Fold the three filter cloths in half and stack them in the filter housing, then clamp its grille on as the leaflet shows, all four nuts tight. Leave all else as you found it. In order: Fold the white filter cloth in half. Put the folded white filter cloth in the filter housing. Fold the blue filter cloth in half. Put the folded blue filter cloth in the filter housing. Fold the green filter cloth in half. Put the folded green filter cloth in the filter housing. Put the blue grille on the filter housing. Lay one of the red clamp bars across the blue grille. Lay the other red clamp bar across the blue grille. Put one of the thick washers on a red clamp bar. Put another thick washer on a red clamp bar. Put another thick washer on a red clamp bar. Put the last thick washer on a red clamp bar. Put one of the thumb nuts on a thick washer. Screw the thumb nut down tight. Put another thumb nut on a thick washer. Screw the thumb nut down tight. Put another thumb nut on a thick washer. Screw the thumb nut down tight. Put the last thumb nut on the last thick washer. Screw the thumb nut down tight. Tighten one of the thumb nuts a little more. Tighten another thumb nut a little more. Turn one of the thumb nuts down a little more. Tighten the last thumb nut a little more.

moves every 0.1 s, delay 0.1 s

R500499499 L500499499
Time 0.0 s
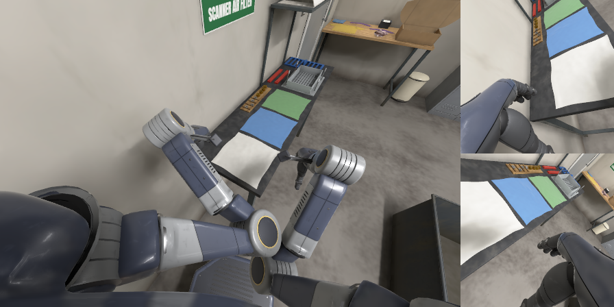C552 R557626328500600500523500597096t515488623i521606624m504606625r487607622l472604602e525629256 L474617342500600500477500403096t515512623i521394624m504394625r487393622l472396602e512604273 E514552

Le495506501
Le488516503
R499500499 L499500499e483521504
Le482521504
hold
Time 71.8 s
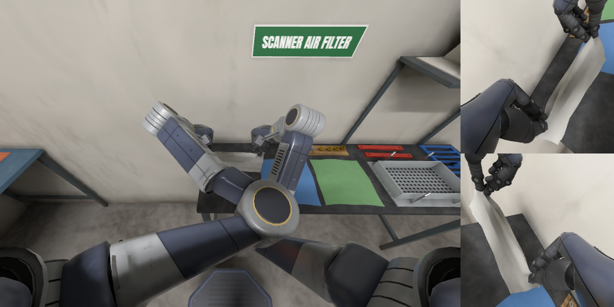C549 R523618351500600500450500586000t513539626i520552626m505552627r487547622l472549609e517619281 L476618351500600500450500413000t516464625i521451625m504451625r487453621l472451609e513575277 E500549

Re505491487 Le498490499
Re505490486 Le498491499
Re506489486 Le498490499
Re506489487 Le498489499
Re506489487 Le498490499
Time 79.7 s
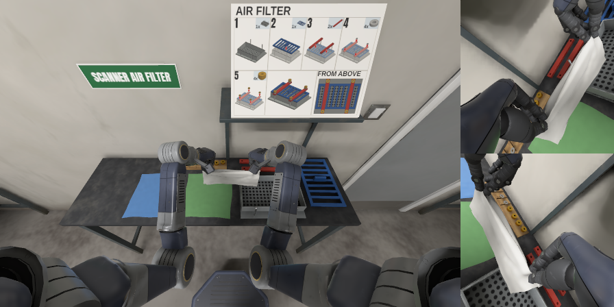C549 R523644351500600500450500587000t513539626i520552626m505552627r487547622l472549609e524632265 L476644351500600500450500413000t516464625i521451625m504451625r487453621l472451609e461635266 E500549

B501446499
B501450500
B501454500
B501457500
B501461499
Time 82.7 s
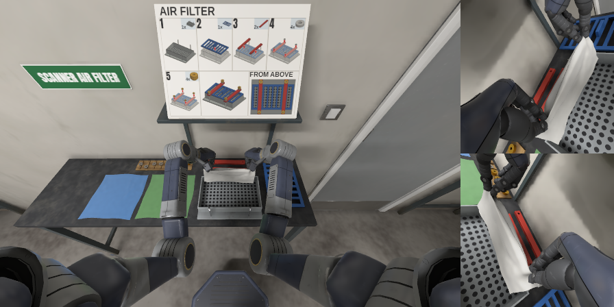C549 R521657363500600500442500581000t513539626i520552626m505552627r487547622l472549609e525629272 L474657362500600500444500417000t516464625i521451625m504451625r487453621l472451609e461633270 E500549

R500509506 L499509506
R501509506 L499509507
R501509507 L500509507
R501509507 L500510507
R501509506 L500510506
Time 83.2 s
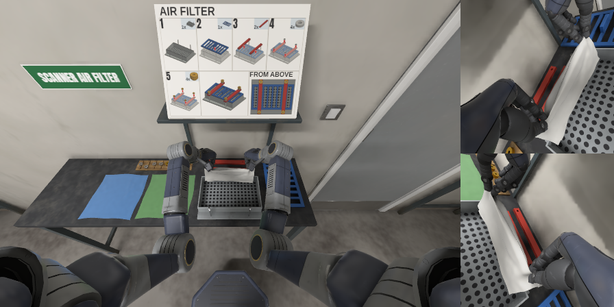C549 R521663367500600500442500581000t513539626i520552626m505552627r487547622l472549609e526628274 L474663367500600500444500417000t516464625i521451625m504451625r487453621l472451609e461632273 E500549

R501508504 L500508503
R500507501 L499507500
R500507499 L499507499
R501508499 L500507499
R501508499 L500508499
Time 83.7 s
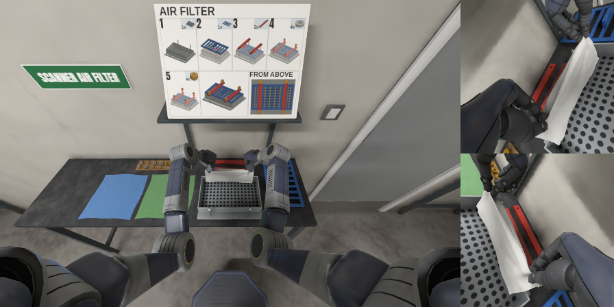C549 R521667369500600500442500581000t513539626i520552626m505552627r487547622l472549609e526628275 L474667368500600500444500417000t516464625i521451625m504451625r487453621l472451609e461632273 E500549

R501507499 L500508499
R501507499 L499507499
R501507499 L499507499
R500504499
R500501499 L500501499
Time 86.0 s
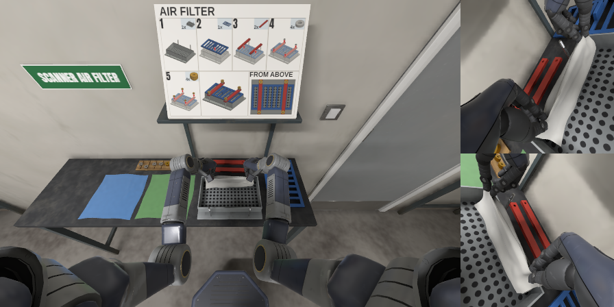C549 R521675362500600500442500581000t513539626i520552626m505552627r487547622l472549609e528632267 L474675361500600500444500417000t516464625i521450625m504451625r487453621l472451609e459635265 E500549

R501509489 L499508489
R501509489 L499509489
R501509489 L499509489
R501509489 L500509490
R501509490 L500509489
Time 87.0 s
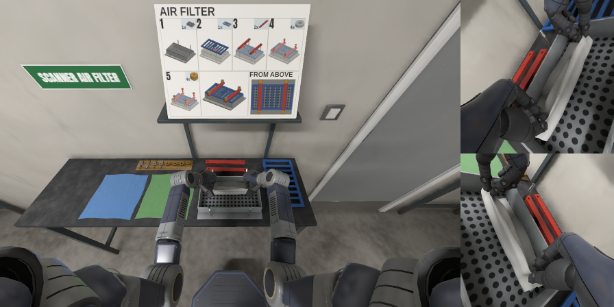C549 R521685352500600500442500581000t513539626i520552626m505552627r487547622l472549609e535637256 L474685351500600500444500417000t516464625i521450625m504451625r487453621l472451609e455639254 E500549

R501509489 L499508489
R501508489 L499509489
R501509489 L499509489
R501509489 L499509489
R501509489 L500509490
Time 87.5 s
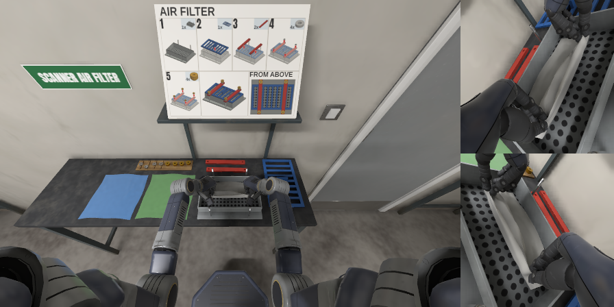C549 R521690347500600500442500581000t513539626i520552626m505552627r487547622l472549609e538638251 L474690346500600500444500417000t516464625i521450625m504451625r487453621l472451609e453639250 E500549

R501507491 L500507491
R501505492 L499505492
R501504492 L499504492
R501504492 L499504492
R501504492 L499504493
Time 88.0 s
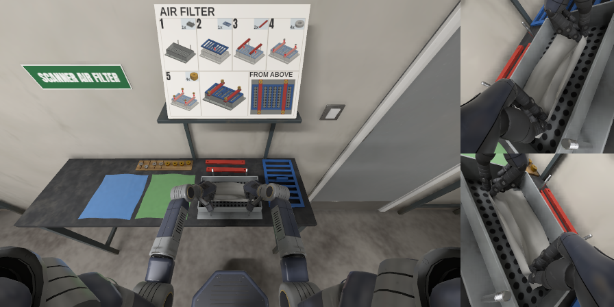C549 R521693343500600500442500581000t513539626i520552626m505552627r487547622l472549609e543639247 L474693342500600500444500417000t516464625i521450625m504451625r487453621l472451609e450640246 E500549

R500504493 L499504494
L499503495
R501501498
hold
hold
R502500498t503521493i500488496m500494497r500501500l500502500 Lt501483494i499508497m500502498r500498500l500499500
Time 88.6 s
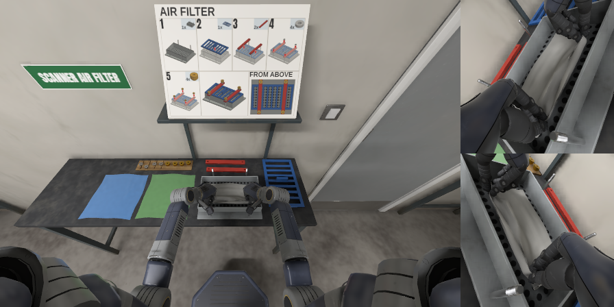C549 R521694341500600500442500581000t513539626i520552626m505552627r487547622l472549609e545639245 L474694341500600500444500417000t516464625i521450625m504451625r487453621l472451609e449640244 E500549

Rt502508497i501499499m499502498r500507500l499508501 L500499499t500493497i500498500m500494500r500492501l499493501
R501500498t502493498i501510499m500510498r499520502l499515501 Lt499505499i500487500m500489500r500485501l499483501
R501500498t501487498i500514499m500513499r500514500l500514500 L500499499500501500500t499510500m500489500r500482501l500483500
Rt501486498i500509497m500512500r501507499 Lt499512500i500485498m500488500r500489500l501491499
R500499498t500492500i500508500m500506501r501504499l501506499 Lt500506500i500491499m500493500r500495499l501495499
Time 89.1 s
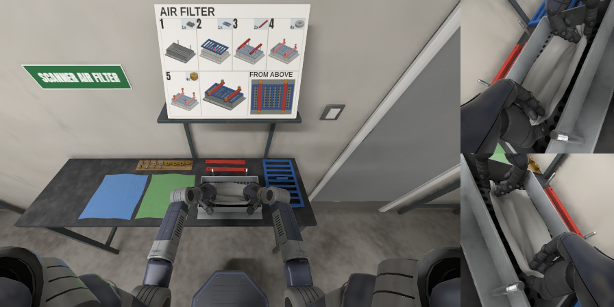C549 R522694341500600500442500581016t515532624i521562625m504563625r487563622l471564610e545640245 L474694341499600500443500418015t515469624i521440625m504439625r487436622l471434610e449640244 E500549

R500498498i500503500m500502500l501504499 L500498499i500496500
R499496499i500502501 L500496499
R499496500 L500495499
R500496500 L500496499
R500496499 L500496499
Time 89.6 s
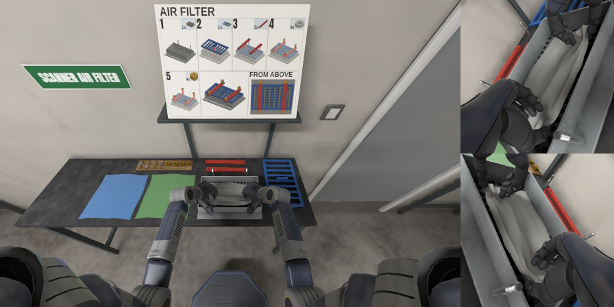C549 R522693341500600500442500581025t515527624i521567626m504567625r488567622l472569609e545640245 L474693341500600500443500418024t515473624i521433625m504434625r487434621l472431609e449640244 E500549

R500495499 L501495500
R500491500 L501491500
R500486501 L500487501
R500484502 L500485501
R500484502 L500484502
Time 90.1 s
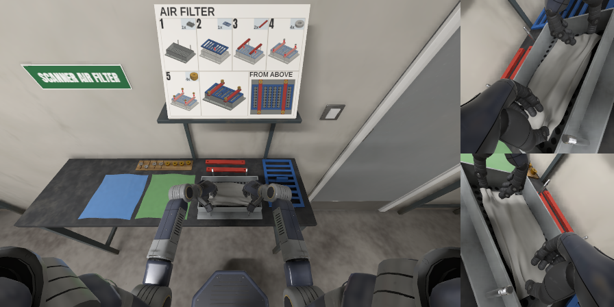C549 R522687342500600500442500581025t515527624i521567626m504567625r488567622l472569609e544639245 L474687341500600500443500418024t515473624i521433625m504434625r487434621l472431609e450640245 E500549

R500485501 L500484502
R500484501 L500484502500499499500
R500481503499506500500e491499504 L499481503500493499500
R501478505499512500500e491499503 L499478505500487500500
R501477505500515501500e492499503 L500477505500485500500
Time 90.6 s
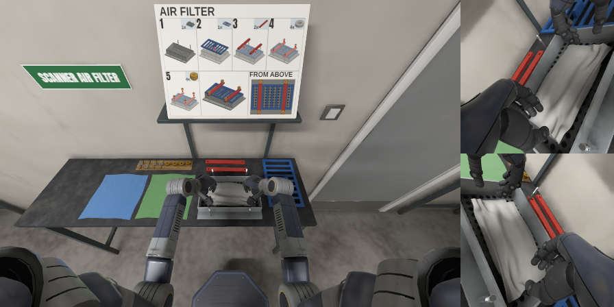C549 R522678344500600499449500586025t515527624i521567626m504567625r488567622l472569609e541639247 L473678343500600500452500412024t515473624i521433625m504434625r487434621l472431609e451640246 E500549

R501477505500516501500e492499503 L500476505500485499500
R500477505500515501500 L499476505499485499500
R501478505500514500500 L499479505499486499500
R501486503500509500500 L500487503500491500500
hold
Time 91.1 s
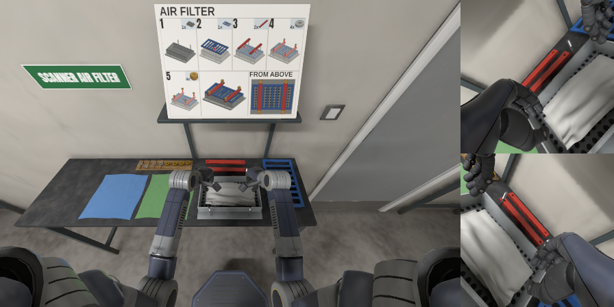C549 R522667347498600500472500596025t515527624i521567626m504567625r488567622l472569609e538638249 L473667346502600500475500403024t515473624i521433625m504434625r487434621l472431609e453639249 E500549

R500499499 L500499499
hold
L500501499500501500500t500495500i500503500m500503500r500504500l500504500
L500508499500505500500i500504500m500504500r500505500l500505500
L501515499499509501500t500495500i500504500m500504500r500505500l501505500
L502519499499511501500t500496500i500504500m500504500r500505500l501505500
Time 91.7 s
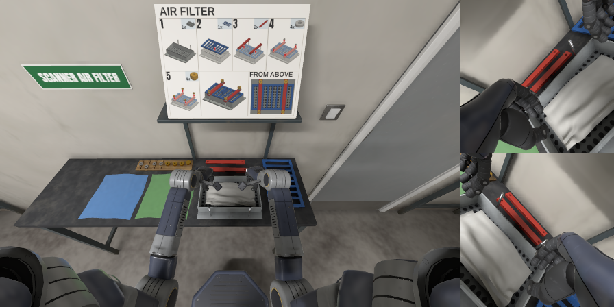C549 R522667347498600500472500596025t515527624i521567626m504567625r488567622l472569609e537638249 L473668346502600500472500404018t515469624i521436625m504436625r487437621l472434609e452639249 E500549

L502519499500512501500t500496500i500504500m500504500r500505500l500505500
R500500499 L502519498500512501500t500496500i500504500m500504500l500504500
L502519498499512501500t500499500m500501500
L502519499499511501500t500496499m500501500
L502519499500510501500t500499500i500502500m500502500
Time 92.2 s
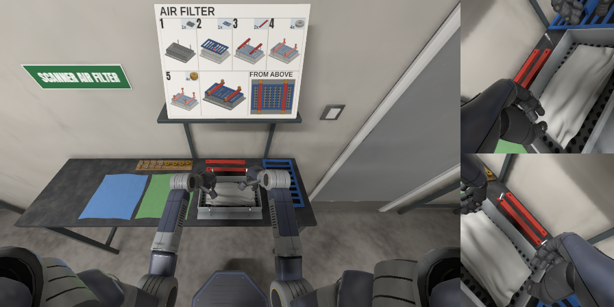C549 R522667347498600500472500596025t515527624i521567626m504567625r488567622l472569609e537638249 L474680346499600497450497413007t515464624i521442625m504442625r487443621l472441609e453639250 E500549

L501516499500507500500t500496499m500501500
L500512499t501491497i500505498m500502499
L500511499t500498500i500501500m500501500
L500511498t500496499i500503499m500502500
L500511498t501492497i500505498m500502499
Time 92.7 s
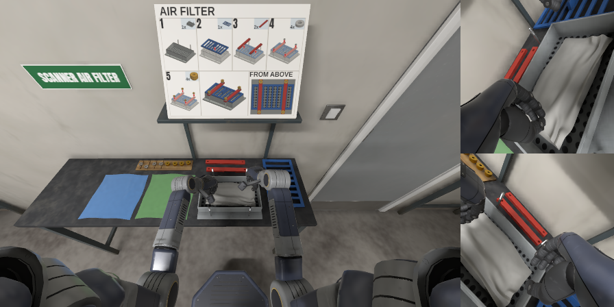C549 R522667347498600500472500596025t515527624i521567626m504567625r488567622l472569609e537638249 L475687346498600497443497418000t516458623i521445624m504444625r487443621l473441609e453639251 E500549

L500511499t499505501i500499500m500499500
L500511499i500498501
L500510499
L500506499t500502501m500500501
hold
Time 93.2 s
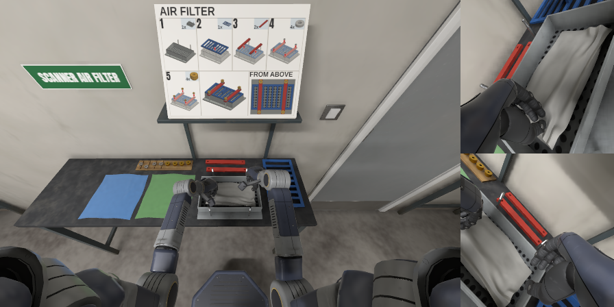C549 R522667347498600500472500596025t515527624i521567626m504567625r488567622l472569609e537638249 L475694346498600497443497418004t514462624i521444625m504443625r487443621l473441609e453639251 E500549

Lt501497500i500501500r500505500l500505500
Lt501493498i500504499m500502499r500506500l500506500
hold
Lt500503501i500498500m500499500r500496500l500497500
Ll500495500
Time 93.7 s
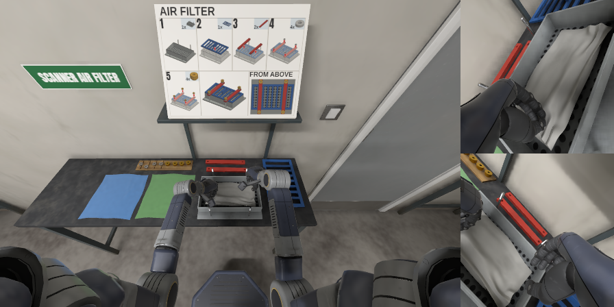C549 R522667347498600500472500596025t515527624i521567626m504567625r488567622l472569609e537638249 L474694346498600497443497418000t515458623i521446625m504445625r487449621l472447609e453639251 E500549

L500500499l500495500
hold
L500500499
L500500499
hold
L500500499
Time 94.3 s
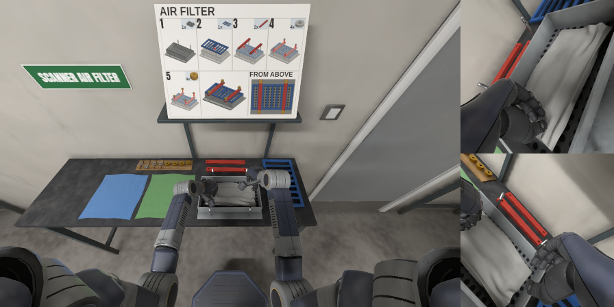C549 R522667347498600500472500596025t515527624i521567626m504567625r488567622l472569609e537638249 L474695346498600497443497418004t515462625i521443625m504443625r487443622l472441609e453639251 E500549

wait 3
L500500497
L500500495
L500500494
L500500494
L500501493
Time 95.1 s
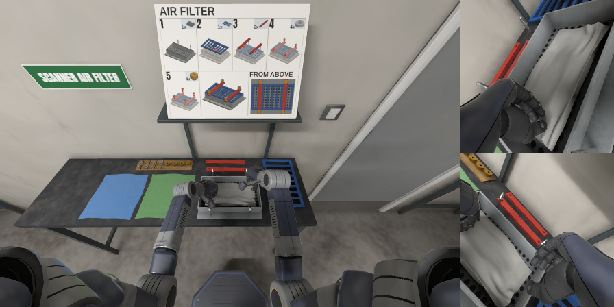C549 R522667347498600500472500596025t515527624i521567626m504567625r488567622l472569609e537638249 L474695344498600497443497418004t515462625i521443625m504443625r487443622l472441609e452639249 E500549

L499501493
L499501494
L499501494
L500501493
L500501493
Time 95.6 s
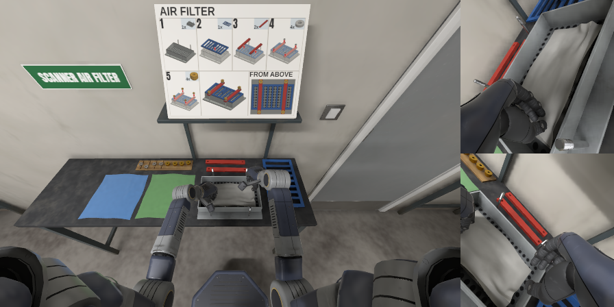C549 R522667347498600500472500596025t515527624i521567626m504567625r488567622l472569609e537638249 L474696341498600497443497418004t515462625i521443625m504443625r487443622l472441609e450640246 E500549

L499501495
hold
Lm499500500
hold
Lt500501500i500501501
hold
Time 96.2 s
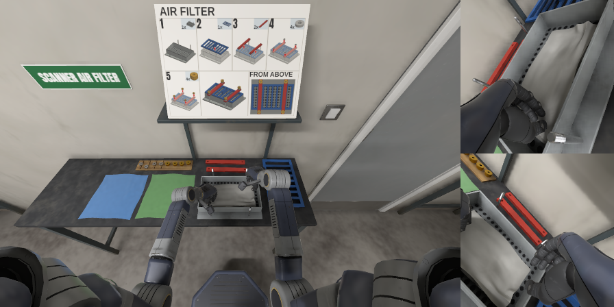C549 R522667347498600500472500596025t515527624i521567626m504567625r488567622l472569609e537638249 L474696340498600497443497418004t515462625i521444625m503444625r487443622l472441609e450640245 E500549

hold
L500500499
L500497499
L500494500
L500492500i500499499m501500500
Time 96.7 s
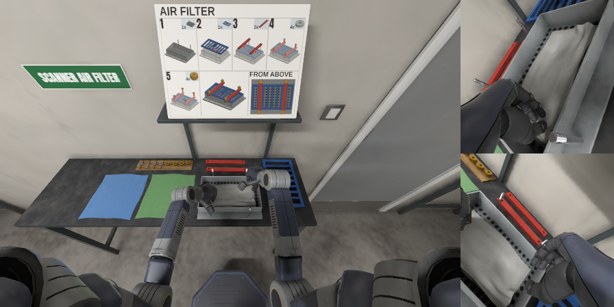C549 R522667347498600500472500596025t515527624i521567626m504567625r488567622l472569609e537638249 L474695340498600497443497418004t515463625i521444626m503444625r487443622l472441609e450640245 E500549

L500489501
L500485502501499500500
L500483502501498499500
L500483502501498499500
L500482502501498499500
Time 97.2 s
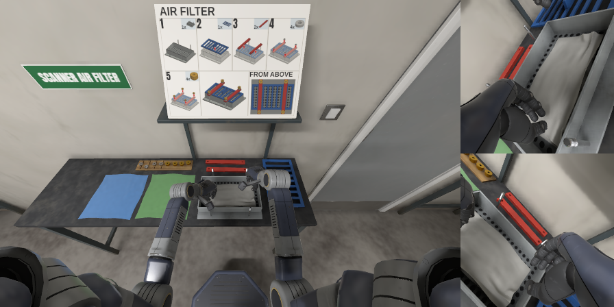C549 R522667347498600500472500596025t515527624i521567626m504567625r488567622l472569609e537638249 L474687342499600498445498416005t515463625i521443625m504444625r487443622l472441609e450640245 E500549

L500482502501498499500
L500483503501495499500
L500485503500490500500
L500486504500487500500
L500486504500487499500
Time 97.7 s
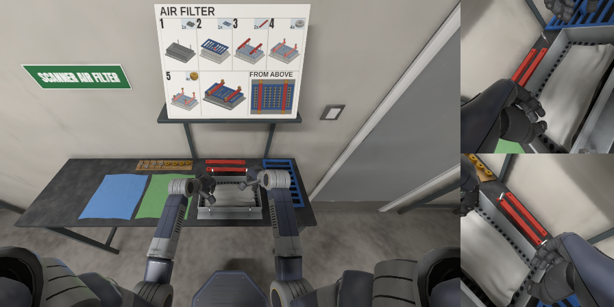C549 R522667347498600500472500596025t515527624i521567626m504567625r488567622l472569609e537638249 L474679344500600499457500410005t515463625i521443625m504444625r487443622l472441609e450640246 E500549

L500486503500487499500
L499486503500487499500
L499486504500487499500
L500486504500487499500
L500486503499486500500
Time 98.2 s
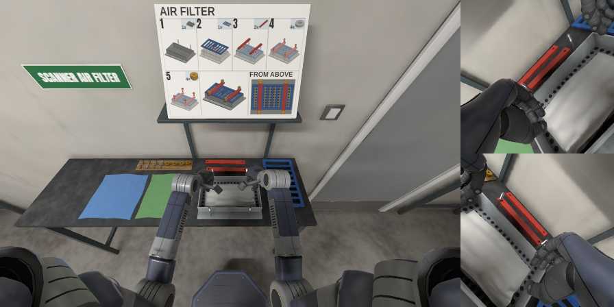C549 R522667347498600500472500596025t515527624i521567626m504567625r488567622l472569609e537638249 L473672346503600500478500402005t515463625i521443625m504444625r487443622l472441609e451640247 E500549

L499485503500487500500
L499489502500491499500
hold
L500499499500499500500
L500500499
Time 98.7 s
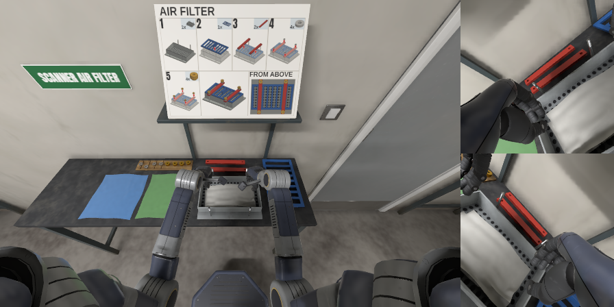C549 R522667347498600500472500596025t515527624i521567626m504567625r488567622l472569609e537638249 L473667347504600499495500400005t515463625i521443625m504444625r487443622l472441609e452639249 E500549

hold
B500502500
B500507500
B500514500
B500521500
B500528500
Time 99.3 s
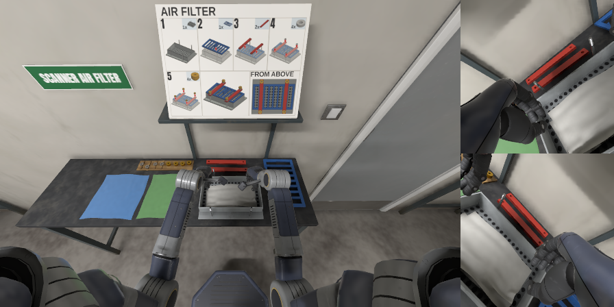C549 R522667347498600500472500596025t515527624i521567626m504567625r488567622l472569609e534638249 L472667347503600500495500400005t515463625i521443625m504444625r487443622l472441609e449639249 E500549

B500534500
B500539500
B500544500
B499549500
B499554500
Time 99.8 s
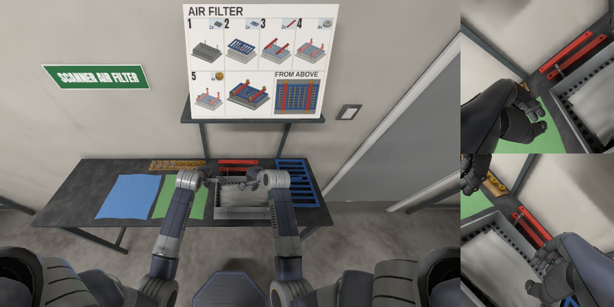C549 R522667347498600500472500596025t515527624i521567626m504567625r488567622l472569609e534638249 L473667347503600500495500400005t515463625i521443625m504444625r487443622l472441609e449639249 E500549

B500558500
B500561500
B500564500
B500566500
B500567500
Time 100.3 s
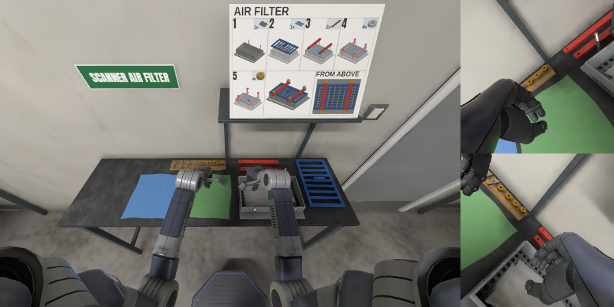C549 R522667347498600500472500596025t515527624i521567626m504567625r488567622l472569609e534638249 L473667347504600499495500400005t515463625i521443625m504444625r487443622l472441609e449639249 E500549

B499568500
L500499499 B499568500
B500568500
B500566500
B500564500
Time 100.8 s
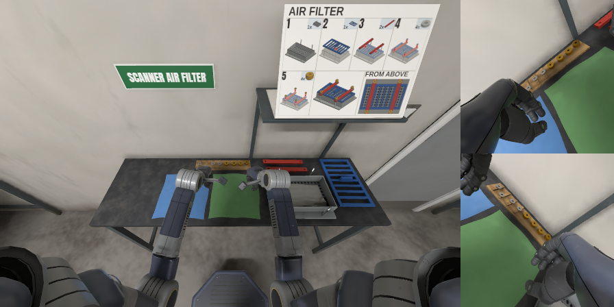C549 R522667347498600500472500596025t515527624i521567626m504567625r488567622l472569609e534638249 L473667348504600500495500400005t515463625i521443625m504444625r487443622l472441609e449639249 E500549

B500562500
B500559499
B499555499
B499551500
B500546501
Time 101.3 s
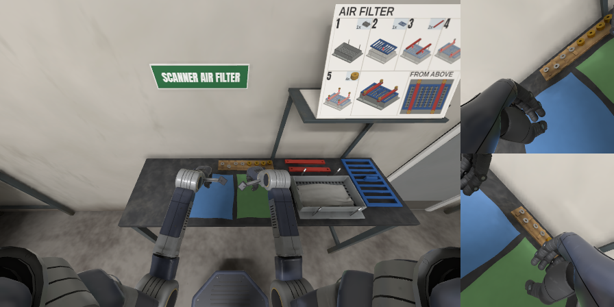C549 R523667347498600500472500596025t515527624i521567626m504567625r488567622l472569609e538638249 L473667347504600499495500400005t515463625i521443625m504444625r487443622l472441609e453639249 E500549

B500540500
B500535500
B500529500
B500523500
B500516500
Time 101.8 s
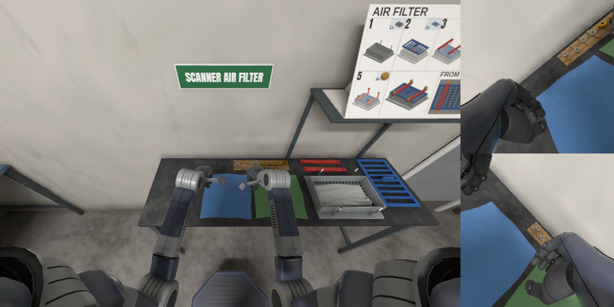C549 R523667347499600499472500596025t515527624i521567626m504567625r488567622l472569609e537638249 L474667348504600499495500400005t515463625i521443625m504444625r487443622l472441609e452639249 E500549

B500509500
hold
hold
hold
hold
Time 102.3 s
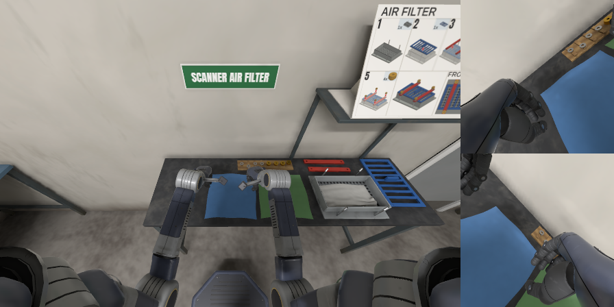C549 R523667347498600500472500596025t515527624i521567626m504567625r488567622l472569609e538638249 L473667348504600500495500400005t515463625i521443625m504444625r487443622l472441609e453639249 E500549

hold
R499509503499503500500t500499500i500501500m500501500r500502500l500502500 L499509503499499500500t500502500i500498500m500498500r500498500l500498500
R500518508498506500500t500491500i500510500m500510500r500510500l500510500 L501519508498499500500t500510500i500490500m500490500r500491500l499490500
R502522511498507501500t500490500r500510500 L502522511498498499500t500518500i500483500m500485500r500486500l500484500
R502522511498507501500l500507500 L502522511498498499500t500517500i500483500m500487500r500483500l500486501
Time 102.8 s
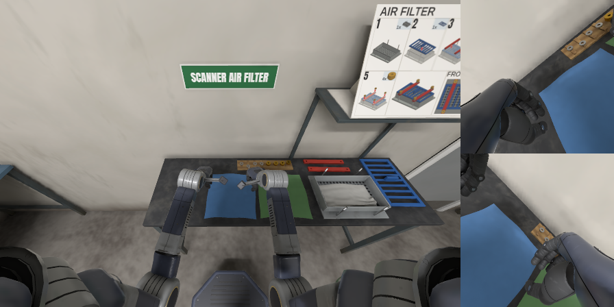C549 R522671349498600498477502597030t515525624i521569626m504570625r488570622l472572609e536638250 L474671350504600498495498400011t515466625i521440625m504440625r487440622l472438609e454639251 E500549

R502522510498507500500 L503522510498498500500m500489500r500490500l501489500
R501522509498507500500 L502521509498498500500r500494500
R501521509498507501500 L502521509
R501521510498507500500 L501521509499498500500r500498500
R501522510498507500500 L502522510498498500500
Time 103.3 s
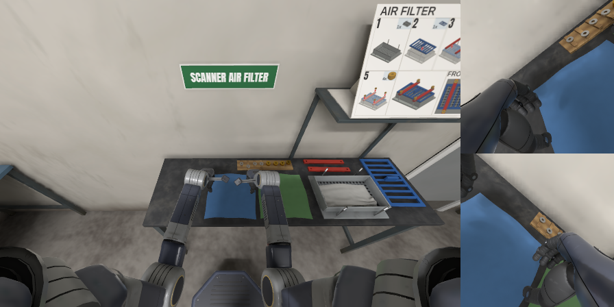C549 R523685355496600493491507599044t515517624i521576626m504577625r488577622l472579609e530636256 L475685356505600494499494400044t515483625i521423625m504424625r487423622l472421609e457638257 E500549

R501521509498507500500 L502521510498498499500
R501516505 L501516505
R500510501 L500510500
R500508498501500500500 L500508498
R500508498 L500508498
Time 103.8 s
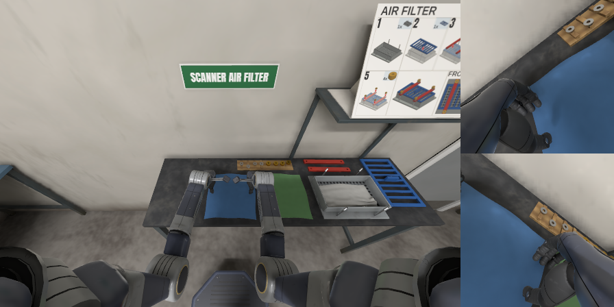C549 R523693358495599491498509600044t515517624i521577626m504577625r488577622l472579609e528634259 L475693359506599491501491400045t515483625i521423625m504423625r487423622l472421609e458637260 E500549

R500508499 L500508499
R500508499 L500507500
L500505500
hold
R500499499
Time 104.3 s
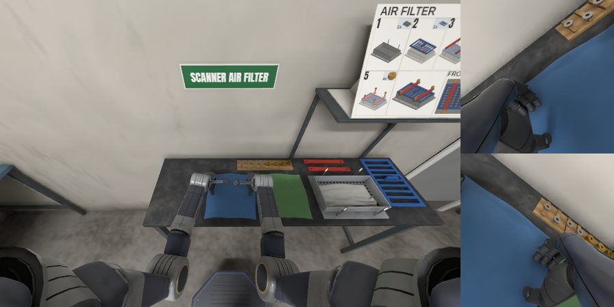C549 R523698358495600491498509600044t515517624i521577626m504577625r488577622l472579609e529635259 L475698359506599491501491400045t515483625i521423625m504424625r487423622l472421609e458637260 E500549

hold
Lm500499501
hold
R500500499
R500501499 L500501499m499499500
R500502499
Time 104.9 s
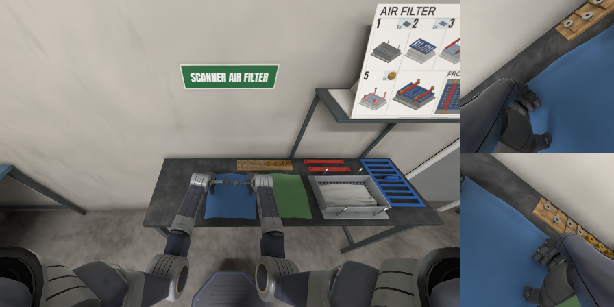C549 R523698358495600491498509600044t515517624i521577626m504577625r488577622l472579609e529635259 L475698359506599492501492400045t515483625i521423625m504424625r487423622l472421609e458637260 E500549

R500502499
L500501499m500498501
hold
Ri500501500m500501501
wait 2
R500502497m500502501 L500502497
R500502494 L500502494m500497501
R500502491 L500501491
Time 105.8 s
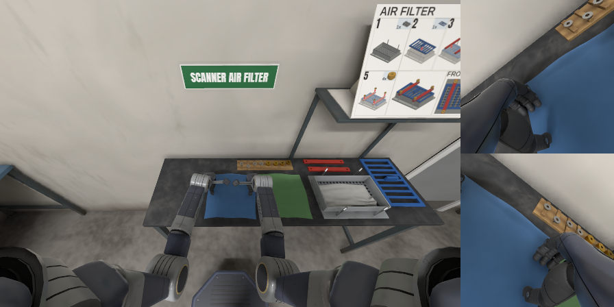C549 R523698358495600492499508600045t515517624i521577625m504578625r488577622l472579609e529635259 L475698359506600492501492400045t515483625i521423625m504422625r487423622l472421609e458637260 E500549

R500502490 L500502490
R500503490 L500503490
R501503489m500496500 L500503490m500504500
R501503489m500494500 L500503489m500507500
R500503489m500492500 L500503489m500508499
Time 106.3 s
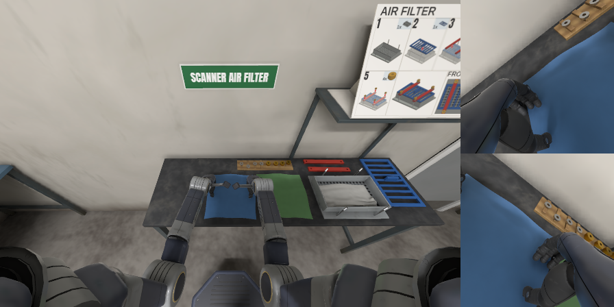C549 R523698355495600493498507600048t515517624i521577625m504582626r488577622l472579609e531636255 L475697356506600493501493400048t515483625i521423625m504417626r487423622l472421609e456638257 E500549

R500503489m500491499 L500503489m500509499
R501503489m500491499 L500503489m500509499
R501502489m500493499 L499502490m500507499
R500502490 L499502490
R500502492 L500502492
